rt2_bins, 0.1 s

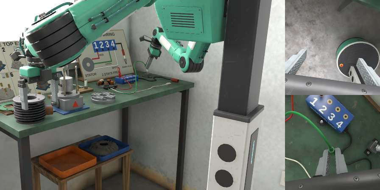R 612 -531 109, 37 4 -93, 64 -73 23, 13. L 408 422 149, 0 0 -100, 0 -100 0, 110. Base. Camera -439 1086 473, 53 -80 -27, -83 -56 3

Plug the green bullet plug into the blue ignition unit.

0 139 132 128 137 120 121 255 128 128 128 128 128 128 0 128 128 128
